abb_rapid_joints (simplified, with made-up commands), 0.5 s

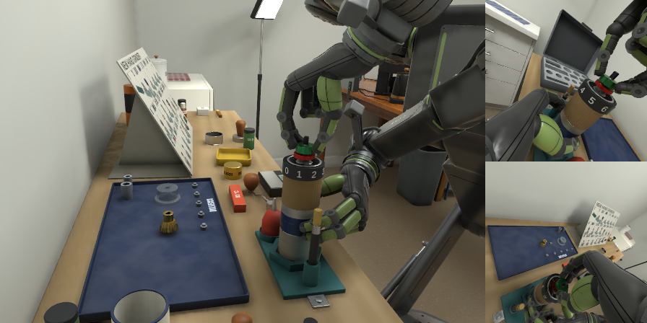R joints 106 -10 -101 58 85 -114 134, 521 24 196, 1 0 -100, 30 -95 0, 20, tips 15 30 124, 23 65 125, 6 64 125, -10 40 64, -21 39 58. L joints 91 0 -127 103 32 -109 -144, 519 25 73, 89 -23 -38, -24 -97 0, 47, tips 16 -15 124, 24 -77 125, 7 -78 125, -10 -42 56, -22 -42 51. Torso joints 360. Base. Camera 859 405 350, -49 -80 -35, -86 51 3
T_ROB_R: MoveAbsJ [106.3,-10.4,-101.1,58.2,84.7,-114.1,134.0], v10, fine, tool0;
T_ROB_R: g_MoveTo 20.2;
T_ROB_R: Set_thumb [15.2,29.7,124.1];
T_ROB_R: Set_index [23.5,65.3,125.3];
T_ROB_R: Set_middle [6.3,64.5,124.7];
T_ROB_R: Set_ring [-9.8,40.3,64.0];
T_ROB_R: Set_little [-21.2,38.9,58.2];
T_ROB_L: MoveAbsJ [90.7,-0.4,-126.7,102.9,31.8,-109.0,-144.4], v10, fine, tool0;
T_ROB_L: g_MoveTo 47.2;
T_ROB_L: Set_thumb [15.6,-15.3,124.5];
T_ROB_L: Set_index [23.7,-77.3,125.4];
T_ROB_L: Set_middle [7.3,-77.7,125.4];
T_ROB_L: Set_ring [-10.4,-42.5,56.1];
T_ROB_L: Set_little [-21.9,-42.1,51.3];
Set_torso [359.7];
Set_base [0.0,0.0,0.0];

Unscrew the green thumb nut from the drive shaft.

T_ROB_R: MoveAbsJ [108.2,6.1,-98.5,87.6,71.9,-92.7,103.2], v300, fine, tool0;
T_ROB_R: g_MoveTo 4.5;
T_ROB_R: Set_thumb [16.2,40.7,121.1];
T_ROB_R: Set_index [22.5,58.3,123.4];
T_ROB_R: Set_middle [6.3,59.5,122.7];
T_ROB_R: Set_ring [-9.7,40.2,58.4];
T_ROB_R: Set_little [-20.0,39.8,54.4];
T_ROB_L: MoveAbsJ [90.6,-0.4,-126.8,103.0,31.8,-108.9,-144.3], v10, fine, tool0;
T_ROB_L: g_MoveTo 32.3;
T_ROB_L: Set_thumb [14.9,-47.2,116.4];
T_ROB_L: Set_index [21.7,-59.4,121.3];
T_ROB_L: Set_middle [5.8,-61.1,120.7];
T_ROB_L: Set_ring [-10.2,-42.4,56.2];
T_ROB_L: Set_little [-21.2,-41.2,52.0];
